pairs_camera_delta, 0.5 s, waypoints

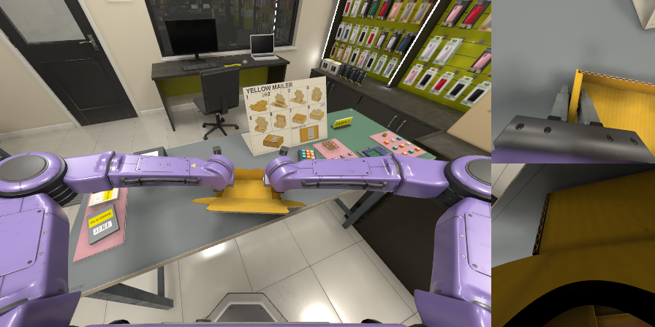R 114 71 627, 8 21 98, -100 0 8, 26. L -94 73 640, -9 24 97, 99 8 7, 21. Base. Head 0 46. Camera 534, 0 -70 -72

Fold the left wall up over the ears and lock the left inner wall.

R: position x=+2 y=+0 z=+3 rotation rx=-0.6 ry=+2.4 rz=-2.1 grip=-2 | L: position x=-1 y=+4 z=+9 rotation rx=+1.5 ry=-0.3 rz=+0.2 grip=-1 | head pan=-0.2 tilt=+0.1
